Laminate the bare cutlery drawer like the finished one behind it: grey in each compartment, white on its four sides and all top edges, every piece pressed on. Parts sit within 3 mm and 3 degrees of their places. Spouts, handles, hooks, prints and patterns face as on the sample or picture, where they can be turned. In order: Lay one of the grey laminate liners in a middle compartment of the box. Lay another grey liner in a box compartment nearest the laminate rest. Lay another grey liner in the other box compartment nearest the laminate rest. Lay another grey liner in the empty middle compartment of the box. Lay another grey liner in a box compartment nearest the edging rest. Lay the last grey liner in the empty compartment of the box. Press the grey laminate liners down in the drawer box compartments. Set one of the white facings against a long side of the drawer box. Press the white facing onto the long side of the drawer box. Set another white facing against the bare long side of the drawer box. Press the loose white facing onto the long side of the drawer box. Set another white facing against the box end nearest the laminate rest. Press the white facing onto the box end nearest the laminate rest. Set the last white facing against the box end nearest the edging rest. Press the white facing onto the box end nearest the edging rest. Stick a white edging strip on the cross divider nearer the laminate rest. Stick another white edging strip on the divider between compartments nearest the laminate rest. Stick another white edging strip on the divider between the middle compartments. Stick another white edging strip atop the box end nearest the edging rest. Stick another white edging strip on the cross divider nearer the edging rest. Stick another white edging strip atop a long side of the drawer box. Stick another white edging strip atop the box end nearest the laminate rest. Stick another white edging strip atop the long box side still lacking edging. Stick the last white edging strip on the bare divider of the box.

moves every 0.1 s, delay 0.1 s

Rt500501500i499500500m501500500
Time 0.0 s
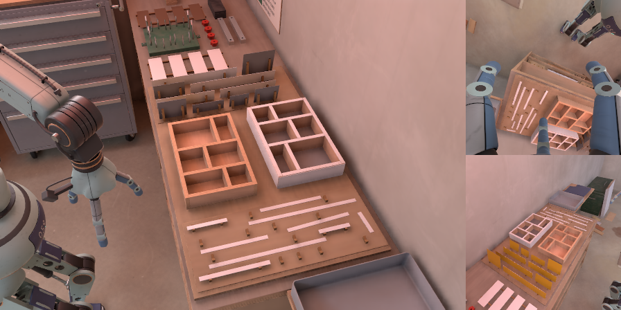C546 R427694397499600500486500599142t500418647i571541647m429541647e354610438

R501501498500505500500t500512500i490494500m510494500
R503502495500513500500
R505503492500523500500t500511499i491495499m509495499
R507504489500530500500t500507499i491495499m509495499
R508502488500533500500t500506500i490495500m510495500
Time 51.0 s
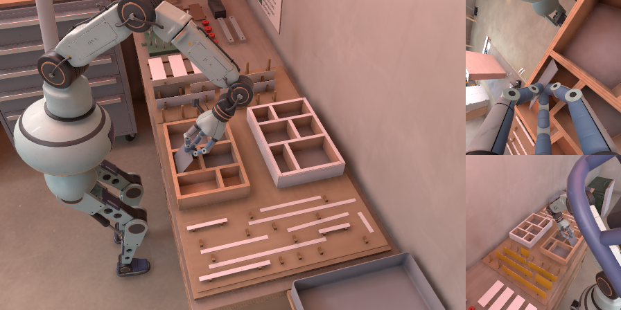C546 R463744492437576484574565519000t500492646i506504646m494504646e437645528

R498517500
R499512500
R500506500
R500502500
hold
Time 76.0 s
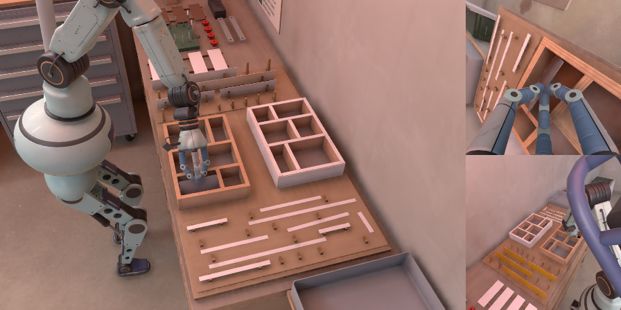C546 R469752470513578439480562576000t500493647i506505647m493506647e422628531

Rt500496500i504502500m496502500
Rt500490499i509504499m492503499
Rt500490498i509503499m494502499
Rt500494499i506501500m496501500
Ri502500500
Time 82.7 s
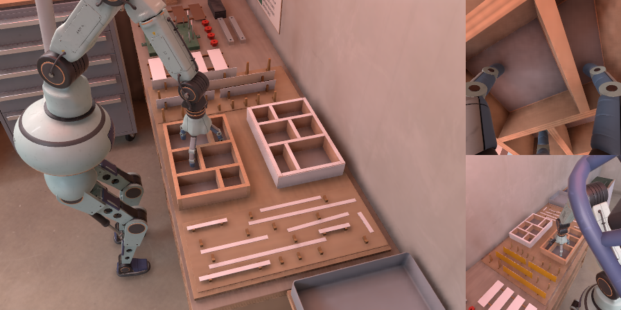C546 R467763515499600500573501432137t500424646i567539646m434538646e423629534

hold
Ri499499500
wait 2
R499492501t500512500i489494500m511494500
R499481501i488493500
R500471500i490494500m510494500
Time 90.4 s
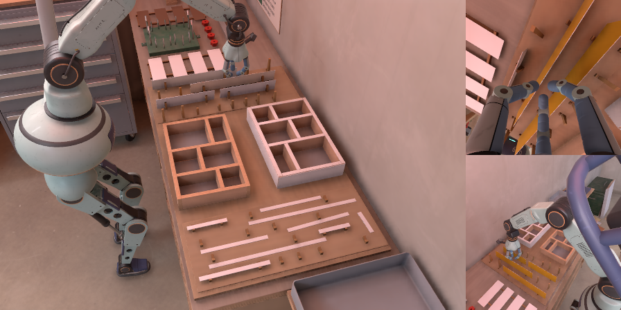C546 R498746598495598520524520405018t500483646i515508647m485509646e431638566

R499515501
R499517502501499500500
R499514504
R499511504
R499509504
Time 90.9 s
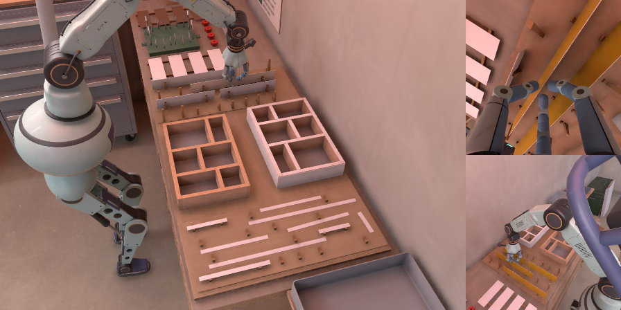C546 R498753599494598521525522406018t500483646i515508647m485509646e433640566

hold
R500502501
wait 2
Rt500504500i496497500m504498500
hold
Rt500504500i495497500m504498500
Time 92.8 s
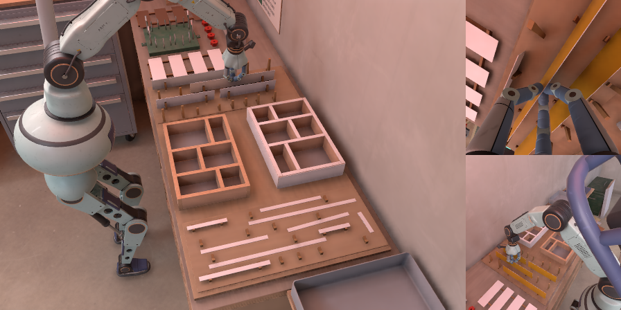C546 R497754600494598521525522406000t500491647i506504646m493504646e434641567

R501478495
R501471493
R502469492
R504465486501496500500
R504465478502491501500
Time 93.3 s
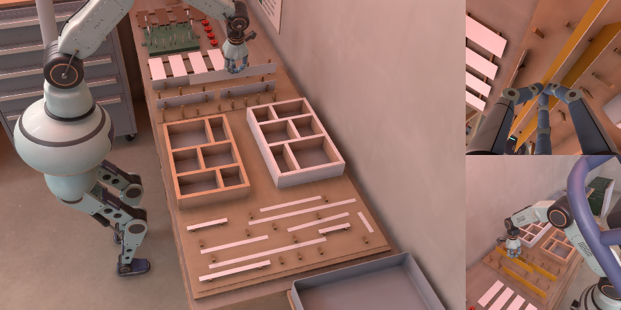C546 R498739596494598521527522406000t500491647i506504646m493504646e429635563

R506473466502484502500
R507484457503479503500
R508492454504477503500
R507496453504476503500
R507499454503476504500
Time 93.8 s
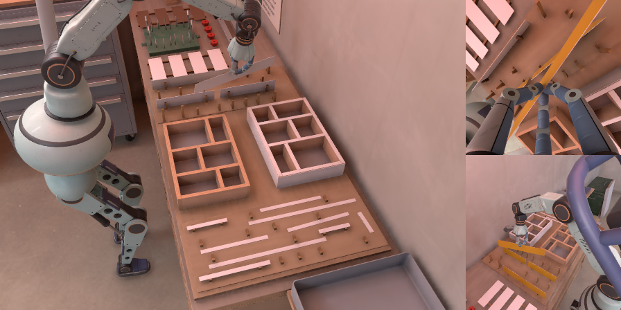C546 R501731576483596524555529421000t500491647i506504646m493504646e431636556

R507500454502476504500m510494494
R508501454502477504500
R507501454502477504500
R507502456502476504500
R507503457502476504500
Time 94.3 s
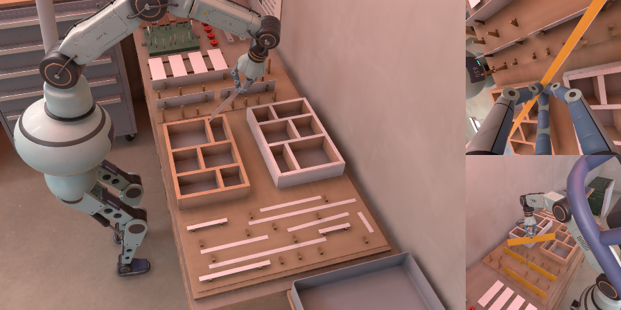C546 R504730549466592517582538457000t500491647i506504646m494504646e442649545

R507504457501476504500
R507505457501476505500
R506507457501476505500
R507510457500477505500
R507514456499478504500
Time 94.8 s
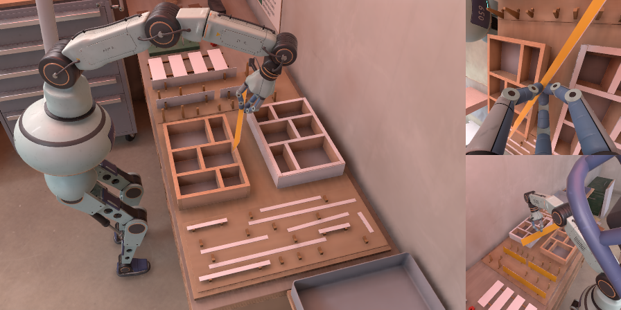C546 R507733527454589503589546493000t500491647i506504646m494504646e449663538

R506517457499479504500
R505516465499483503500
R503513475499488502500
R501507488
hold
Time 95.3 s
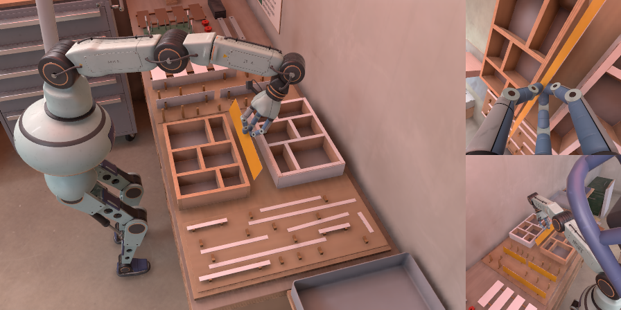C546 R509740508450586489584551519000t500491647i506504646m494504646e455680532

R501500500500500500500
hold
hold
hold
R499509500500500501500
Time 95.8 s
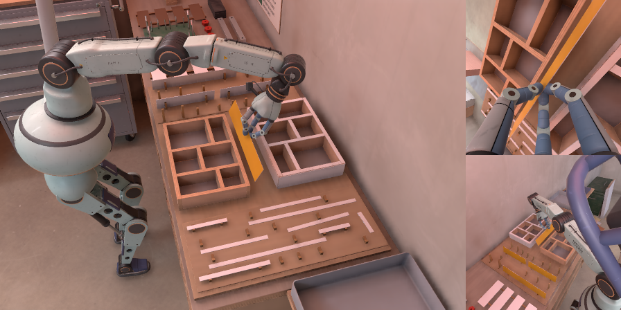C546 R509740508450586489584551519000t500491647i506504646m494504646e455682532

R498519500
R498527500500500502500
R497527500500500503500
R497526500
R498520500501500501500
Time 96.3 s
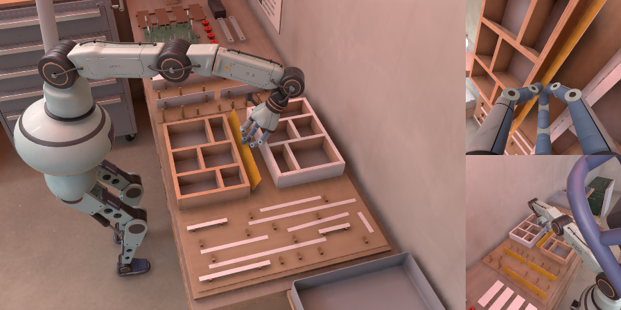C546 R508752508447584489582554519000t500491647i506504646m494504646e456688531

R498514500
R498509499
hold
R500501500
hold
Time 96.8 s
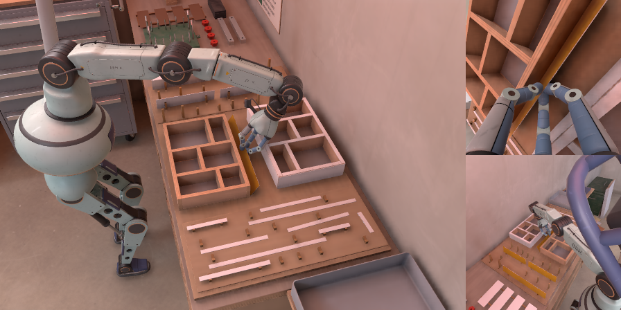C546 R507757508447584489582554520000t500491646i506504646m494504646e456690531

hold
R501501500499500498500t500506497i492495495m508495496
R501503500499500496500t500502499i497498499m503498499
R500503501t500499500i501501500m499501500
R500504500t500496500i503501500m497501500
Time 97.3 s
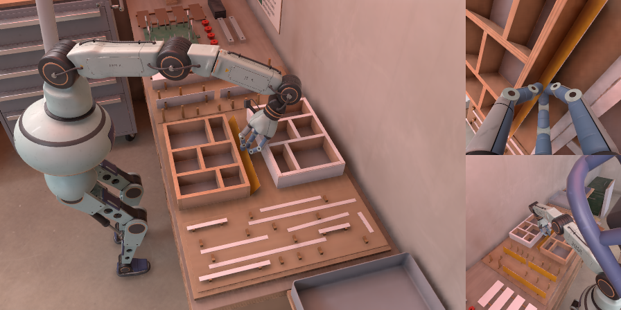C546 R507758508450586488583552519001t500491647i506505647m493505647e456686532

Rt500495500i505502499m496502499
R500503500t500492501i507503500m495502500
R500502500t500492501m495502500
Rt500492501i504501500
Rt500494501i501500500
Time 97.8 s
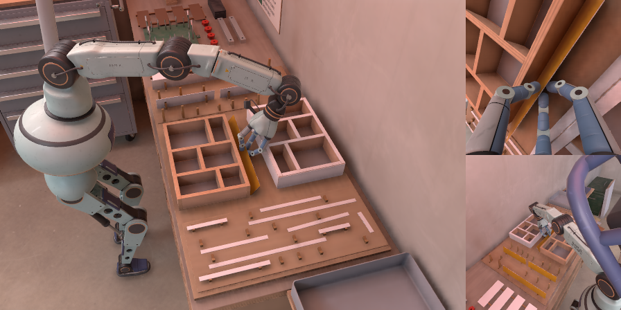C546 R508759508450586489583552519014t500485646i513508647m488507646e456686532

hold
Rt500497501
Rt500502500
Rt500504500
hold
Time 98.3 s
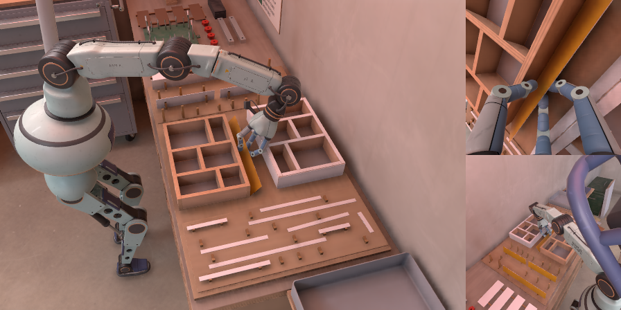C546 R507759508450586489583552519017t500481647i513508646m486508646e456686532

hold
R500496500499500502500
R499493500499500504500
R499492500499500504500
R498492499499500504500
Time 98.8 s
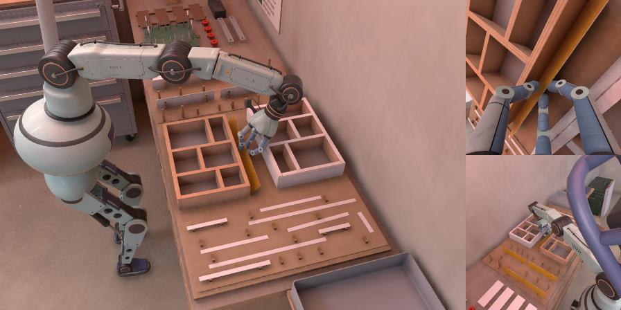C546 R507757508447584488582555519015t500484646i513508646m486508646e456690532

R497491499499500503500
R496492500499500502500
R497495500
R499499500500500501500
hold
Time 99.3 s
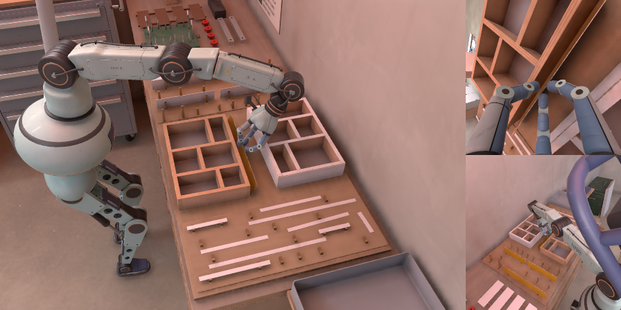C546 R506753508444582487579558518015t500484646i513508646m486508646e456692532

hold
R497498499
R493498498
R491498498
R492499498
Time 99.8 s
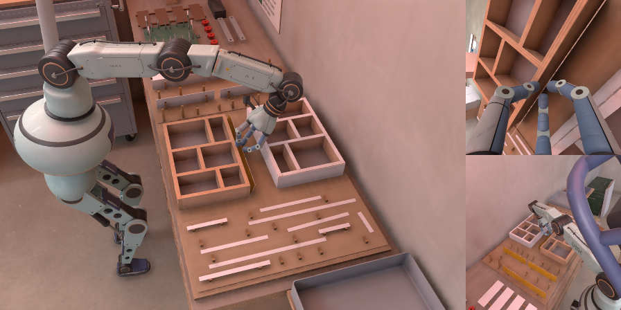C546 R504753507443581487579558518015t500484646i513508646m486508646e456687532

R495502498499501500500
R499506499498503499500
R501508499496505499500
R501508499495508499500
R500508498493511498500
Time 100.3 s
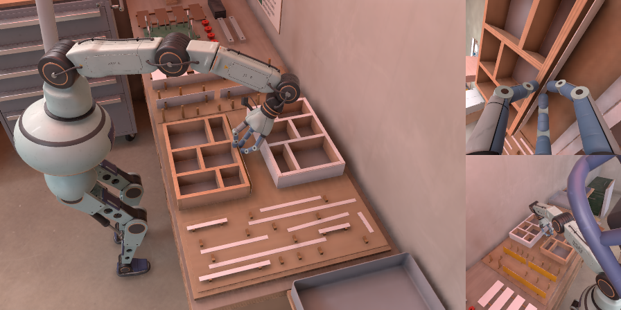C546 R502754506443581486580558511017t500482647i513508646m486508646e455683532

R500507497491514497500t500504499
R499507496490515497500t500505499
R499507496490515497500t500506499
R499507496489516496500t500507499
R500507497489516496500
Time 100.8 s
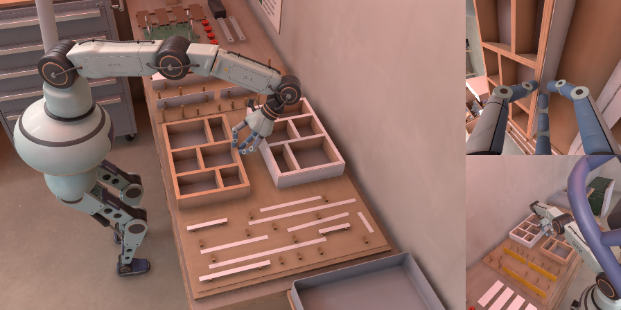C546 R502754505442581487581555481017t500481647i513508646m486508646e455685531

R500507498493511497500t500508498
R500508499497504498500m499498501
Rt500509497m498497501
Rt500510497m497496501
R501509500500499499500t500509497i501501500m495497501
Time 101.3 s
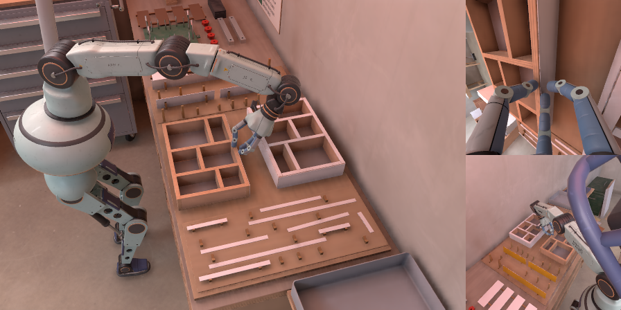C546 R502753504442581487579551466017t500481648i513508646m489510646e455685530

R501508501504495500500t500509496m494497501
R501508502507490501500m494496501
R501507502509486501500t500510496m494497501
R501505503510486501500t500510496m495497501
R502499502508489500500t500510496m496498501
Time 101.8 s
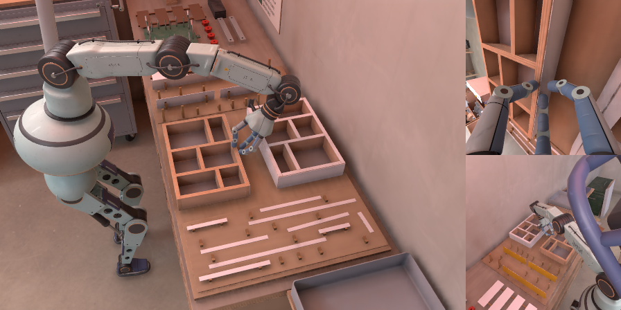C546 R502754505442581487582556485019t500482647i514508647m485508647e455685531

R502492502505494500500t500510496
R499486507502499499500m500501500
R495483515501504498500t500496501m503502499
R487486528501511496500t500493503
R482493539501516495500t500493503
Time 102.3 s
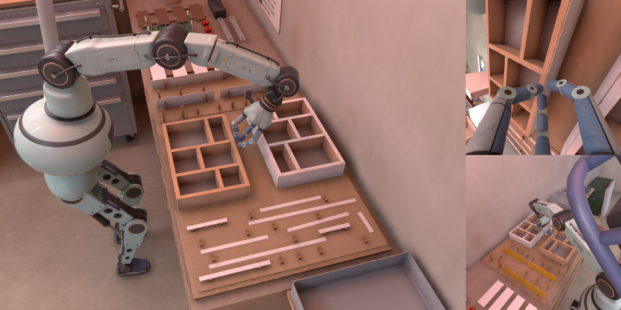C546 R501748510444582490583555491014t500489644i514509647m484508647e454677532

R479495545501518495500t500496502
R478496546501518495500
R478497545501519494500t500499500
R479498545501519494500
R479498545500519494500
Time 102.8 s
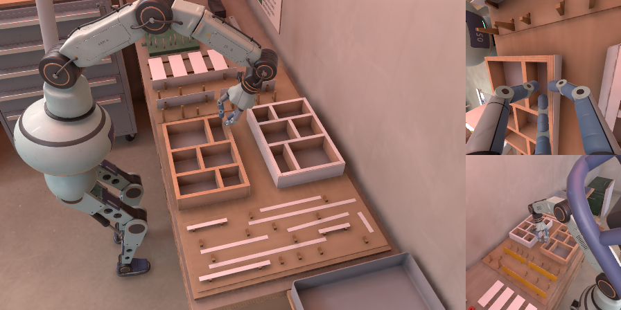C546 R490746535453588508581546464018t500484647i514509647m485508646e444653540

R479498546499518495500
R479499545499518495500
R479500544499519495500
R479499543499518495500
R479499543498518495500
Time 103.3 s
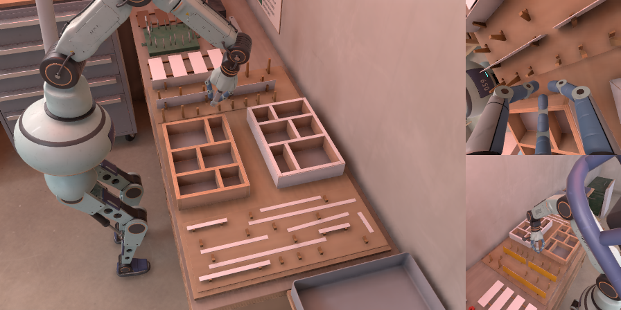C546 R479746560467592519568537437018t500483646i514509647m485508646e432636549

R480499543498518495500
R480500544498518495500
R479500544497518495500
R479500545497518495500
R478499547497518496500
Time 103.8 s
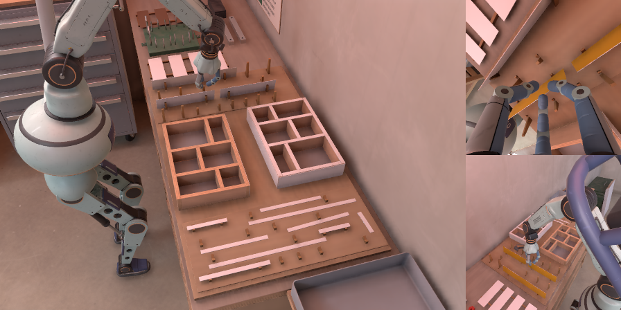C546 R468746586485596522543526414018t500483646i514509647m485508646e417624559

R478499545497517497500
R483499537498513497500
R488500526499508498500
R494500513500504499500
R498500504
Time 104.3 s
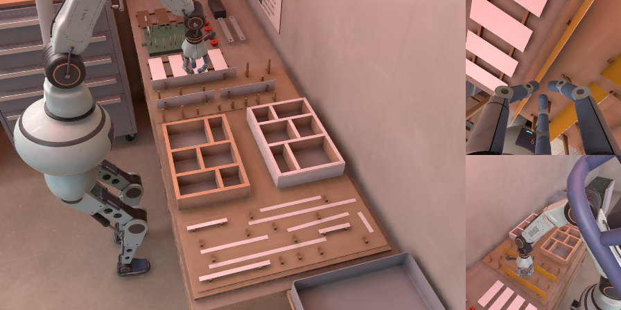C546 R461746603494598520526521406018t500483646i514509647m485508646e411621565

hold
hold
hold
R501508501500501501500
R501515502
R501517503501501500500
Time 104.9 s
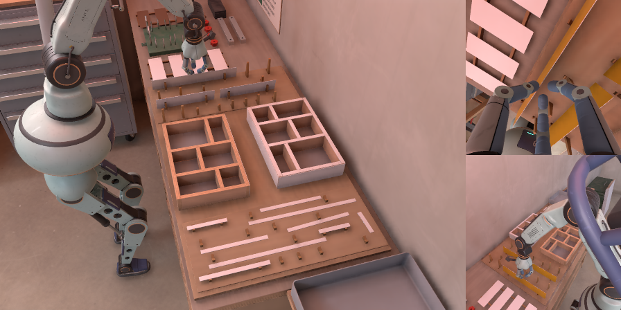C546 R461748604493598520525521405018t500483646i514509647m485508646e411622566

R499513504
R499511504
R499509504
R500506502
hold
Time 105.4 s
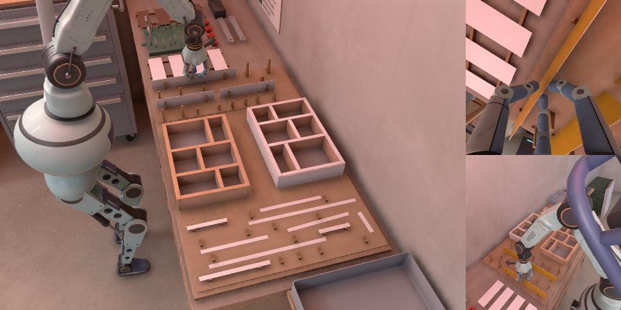C546 R460754606494598521524522405018t500483646i514509647m485508646e416625569

hold
hold
Rt500505500i496497500m504498500
hold
Rt500505500i496497500m504498500
Rt500505500i495497500m504498500
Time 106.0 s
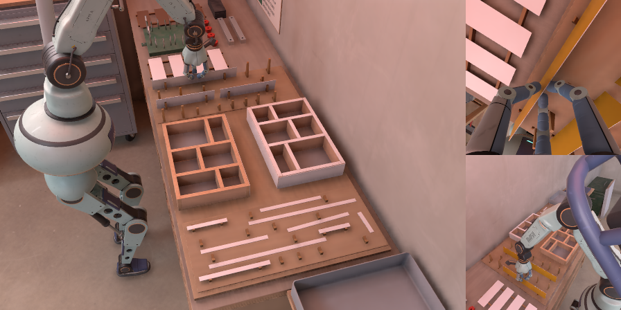C546 R460754606494598521524522405011t500488647i511506647m488507646e416625568

Rt500505500i495498500m504498500
Rt500505500i495497500m504498500
Rt500501500i500499500m505497500
Rt500500499i501499499m505497499
Rt500502499i498498499
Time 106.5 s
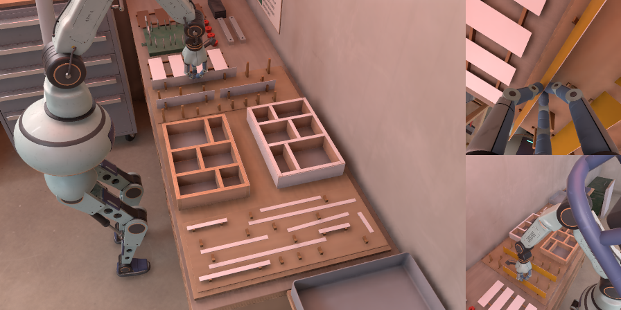C546 R460754606494598521524522405004t500491648i508505648m492505648e416625568

Rt500507497i493495496m504497497
Rt500510496i489493494m508495494
Rt500511494i487492492m511493492
Rt500510495
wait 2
R500489498i489492493
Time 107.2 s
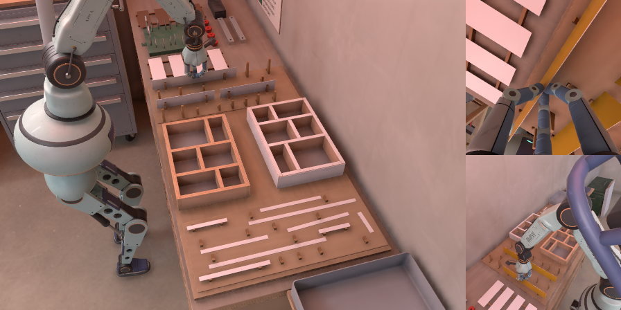C546 R460754606494598521524522405000t500492647i506505647m494505646e416625568

R501479496
R501473493
R501470492500501501500
R500466486500503501500m509493494
R498466478501506500500
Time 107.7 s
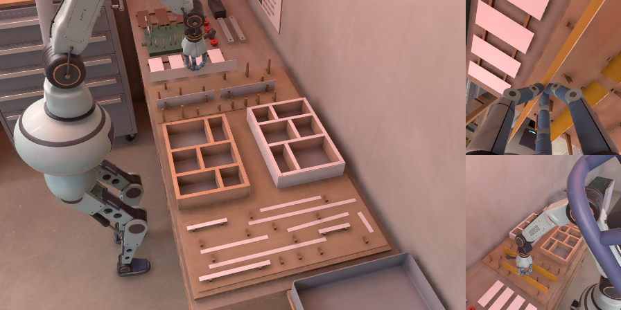C546 R461742603494598521523522405000t500492647i506505647m494505646e409621564

R495474468502512500500
R492483460503516500500
R490490456503518500500
R490495455503518500500
R490498455503518500500
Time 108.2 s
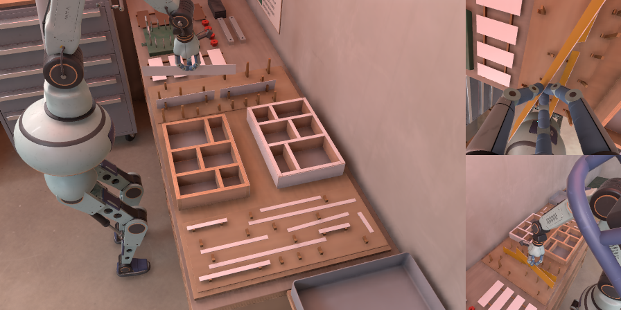C546 R457731583501596527498527404000t500492647i505504646m494505646e395612554

R490499455503518500500t500510495
R490499456503518500500
R490499455503518499500
R490500456502518499500
R491501456502518499500
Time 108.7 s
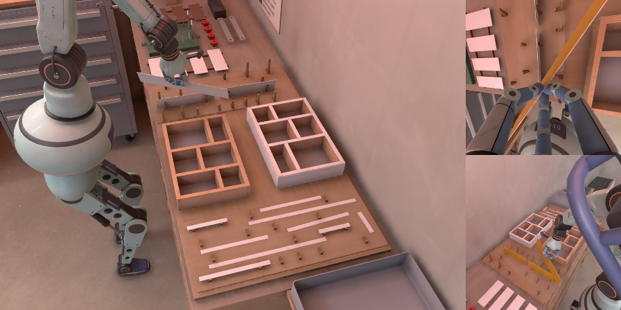C546 R451730559512594532467534412000t500492647i505504646m494504646e385609549

R491501457502518499500
R490501457502518499500
R490502458502518498500
R491503458502518498500
R491503459502518498500
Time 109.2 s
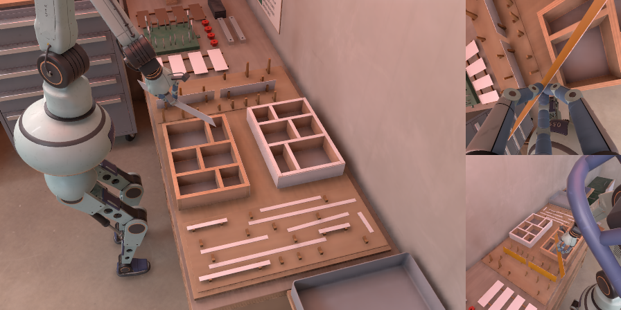C546 R446731537526592531441540430000t500492647i505504646m494504646e380608548

R491504459502518498500
R491505459502518498500
R491506458501518498500
R491508457501517498500
R490510456501518497500
